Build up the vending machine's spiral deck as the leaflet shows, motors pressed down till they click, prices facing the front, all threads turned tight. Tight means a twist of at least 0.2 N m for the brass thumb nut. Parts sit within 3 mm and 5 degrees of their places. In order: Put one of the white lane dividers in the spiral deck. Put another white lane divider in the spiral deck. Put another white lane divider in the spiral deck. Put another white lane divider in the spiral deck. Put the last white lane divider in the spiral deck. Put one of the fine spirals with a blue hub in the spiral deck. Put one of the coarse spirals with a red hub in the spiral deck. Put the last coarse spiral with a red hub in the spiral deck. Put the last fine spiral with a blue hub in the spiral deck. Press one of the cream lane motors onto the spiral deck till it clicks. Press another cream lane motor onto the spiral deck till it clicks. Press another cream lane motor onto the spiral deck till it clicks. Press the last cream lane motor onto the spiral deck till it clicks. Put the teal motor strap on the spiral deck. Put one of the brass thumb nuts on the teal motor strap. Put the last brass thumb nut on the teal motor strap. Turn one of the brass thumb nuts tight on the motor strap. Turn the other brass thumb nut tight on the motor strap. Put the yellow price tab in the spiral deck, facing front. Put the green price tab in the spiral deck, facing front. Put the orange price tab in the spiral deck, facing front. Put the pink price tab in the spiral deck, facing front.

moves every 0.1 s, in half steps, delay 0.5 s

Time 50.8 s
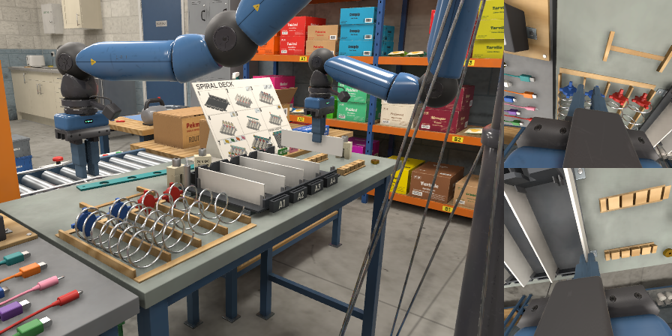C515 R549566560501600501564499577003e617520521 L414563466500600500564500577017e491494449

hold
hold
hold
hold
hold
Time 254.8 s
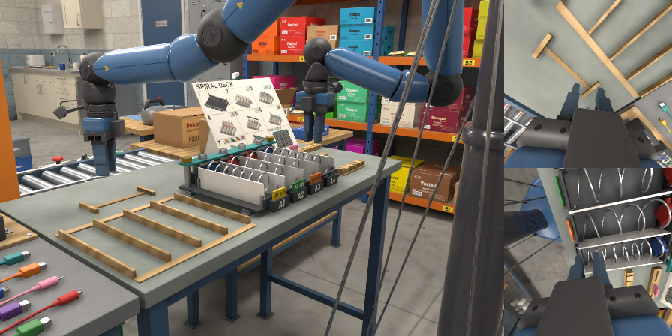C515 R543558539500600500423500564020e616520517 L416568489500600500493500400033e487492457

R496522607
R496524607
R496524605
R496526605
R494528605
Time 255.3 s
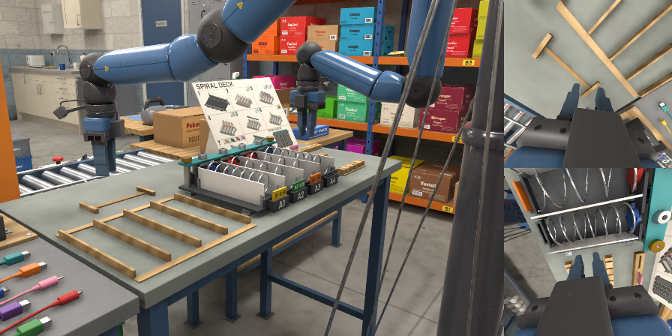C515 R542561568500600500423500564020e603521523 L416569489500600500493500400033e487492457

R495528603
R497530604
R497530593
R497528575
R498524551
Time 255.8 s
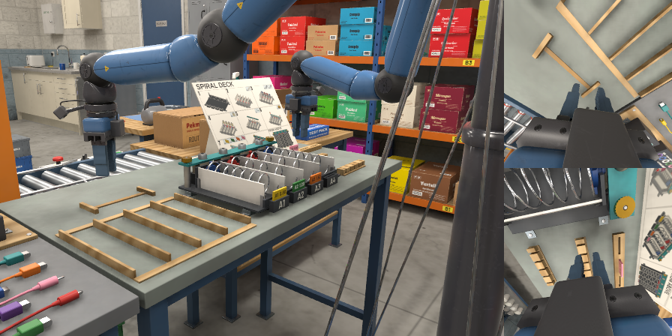C515 R541568597500600500423500564020e591518538 L416569489500600500493500400033e487492457

R499520526
R500512508
R500504500
hold
R500500500
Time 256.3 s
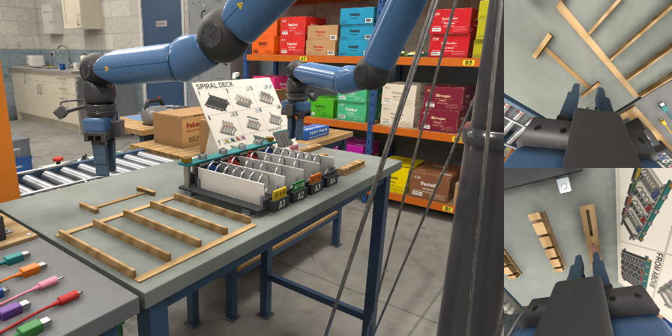C515 R540575621500600500423501564020e584511555 L416569489500600500493500400033e487492457

hold
hold
hold
hold
R500508498
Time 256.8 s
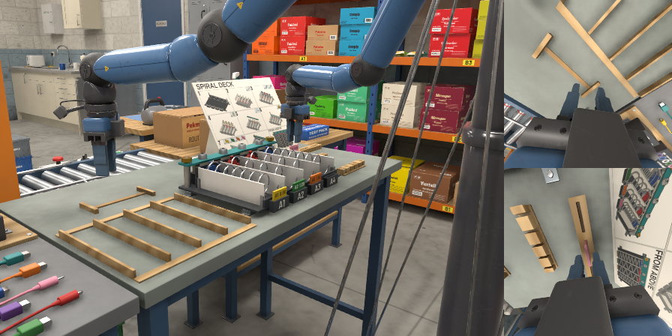C515 R540578623500600500423500564020e583510556 L416569489500600500493500400033e487492457

R500518500
R500524500
R502524500
R502520500500500502500
R500512500
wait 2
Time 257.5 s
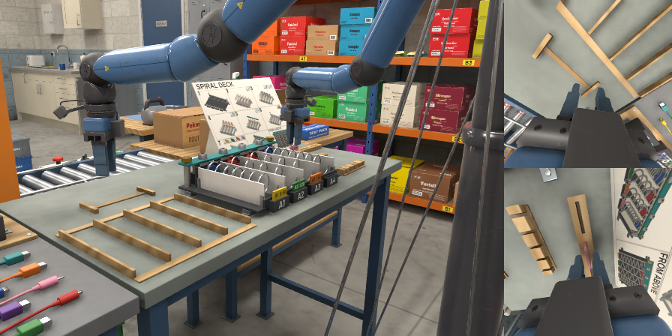C515 R540581623500600500423500564020e583510556 L416568489500600500493500400033e487492457

hold
R500500500500500500480
hold
hold
hold
hold
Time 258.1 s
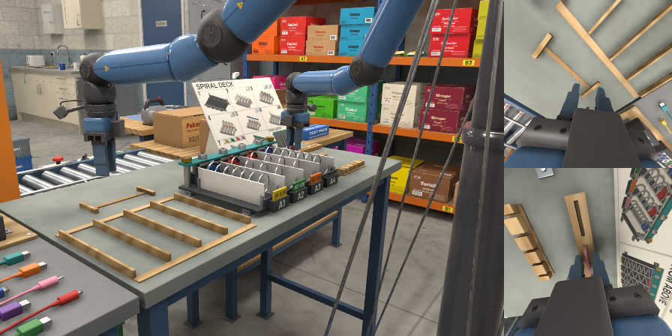C515 R540584623499600500423500564020e583510557 L416569489500600500493500400033e487492457

hold
R500490500
R500472500
R502454498
R503442496
R512438482
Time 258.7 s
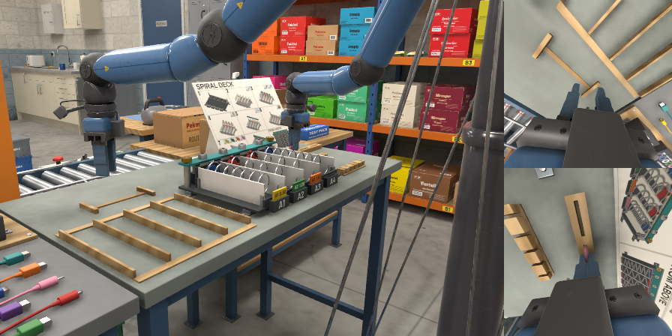C515 R540584623499600500423500564004e583510557 L416569489500600500493500400033e487492457

R523442460
R534450438
R539456420
R539464410
R536470405
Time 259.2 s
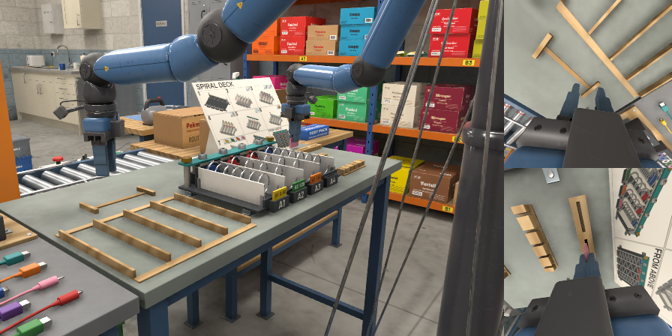C515 R540573622499600500423499564004e585512554 L416569489500600500493500400033e487492457

R533476403
R529480402
R525484399
R522486396
R518490395
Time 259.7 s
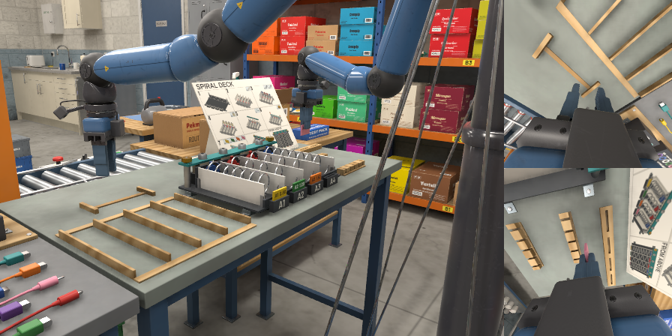C515 R550561603499600501423499564004e595519536 L417568489500600500493500400033e487492457

R515494397
R510498396
R506504395
R501514396
R497522397
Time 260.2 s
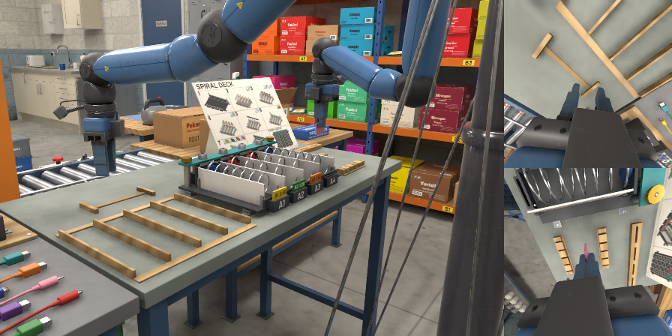C515 R557556576499600501423499564004e609520517 L416569489500600500493500400033e487492457

R494536411
R494552433
R495560458
R496562481498502500500
R499554494
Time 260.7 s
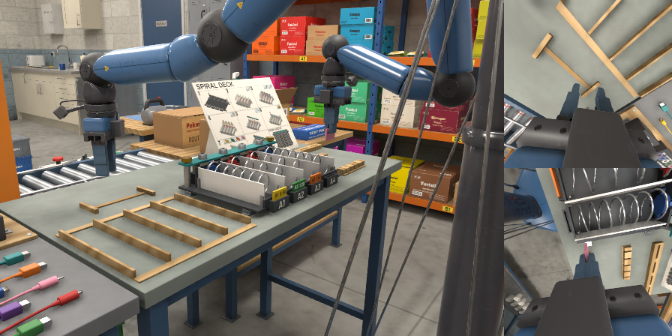C515 R558557548500600501423499564004e628517510 L416568489500600500493500400033e487492457

R500536500
R500518500
hold
hold
hold
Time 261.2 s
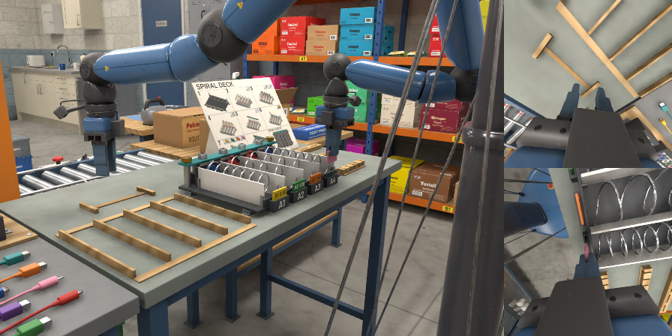C515 R557571535500600500424500565004e634516512 L417568489500600500493500400033e487492457

hold
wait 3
R500508500500498500500
R500516498
R500520498
R500520500
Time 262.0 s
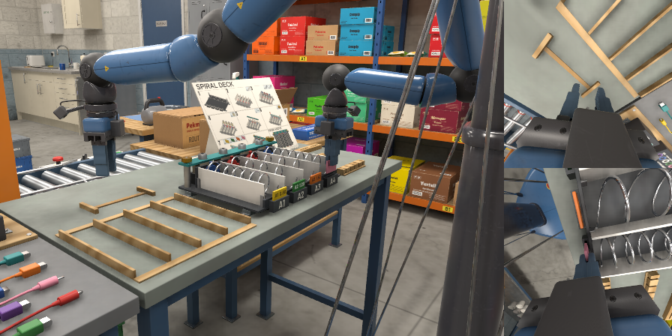C515 R557575535500600500424500565004e634516512 L416569489500600500493500400033e487492457

R500518500
R500516500
R500508500502500500500
hold
hold
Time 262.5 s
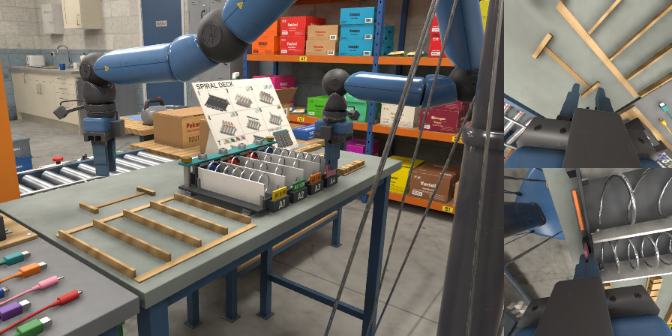C515 R557579535500600500423500564004e634516513 L416568489500600500493500400033e487492457

R502500500500500500516
hold
hold
R500500500
hold
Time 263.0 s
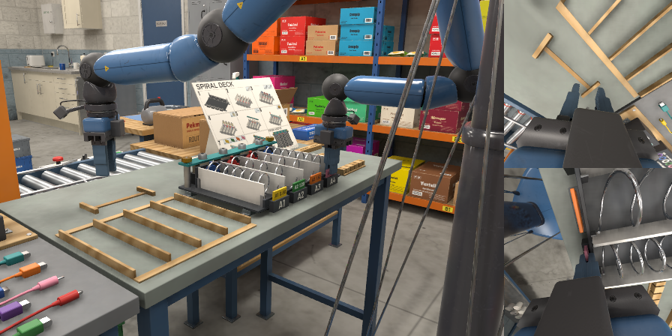C515 R557581535500600501423500564004e634516513 L417568489500600500493500400033e487492457

hold
R500498500
R500484500
R500468500
R500448500
R502432502
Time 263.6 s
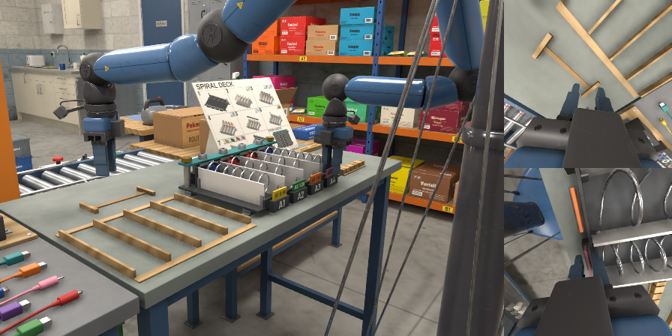C515 R557581535500600501423500564020e634516513 L416568489500600500493500400033e487492457

R510426510
R518432520
R523454527
R525478528
R518498520
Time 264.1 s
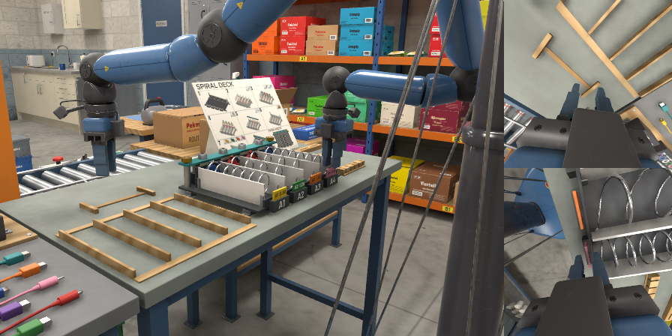C515 R557572535500600501423499564020e634516512 L416569489500600500493500400033e487492457

R508506510
R502506502
hold
hold
hold
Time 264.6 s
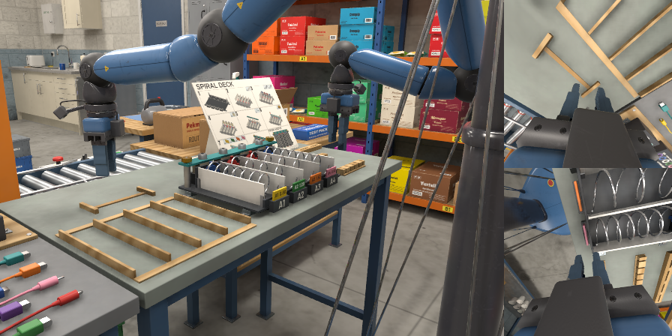C515 R562560541500600500423499564020e634515507 L416569489500600500493500400033e487492457

hold
hold
hold
hold
hold
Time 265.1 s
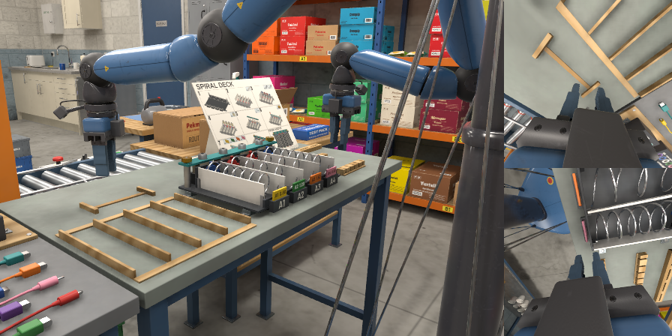C515 R563561542500600501423500564020e634515507 L416569489500600500493500400033e487492457

hold
hold
hold
hold
hold
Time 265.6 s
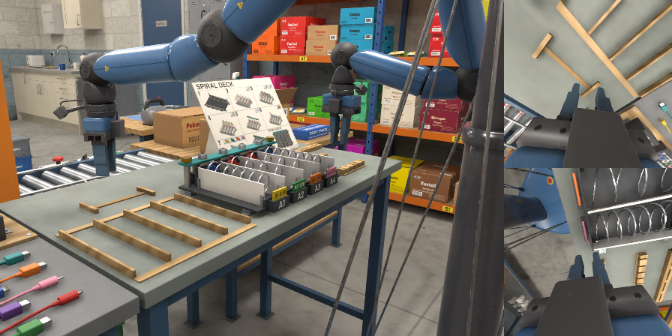C515 R563561542500600501423500564020e634515507 L416569489500600500493500400033e487492457

hold
hold
hold
hold
hold
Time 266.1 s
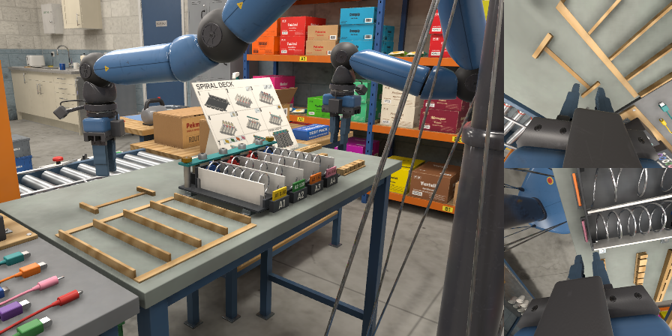C515 R563561542500600501423500564020e634515507 L416569489500600500493500400033e487492457

done
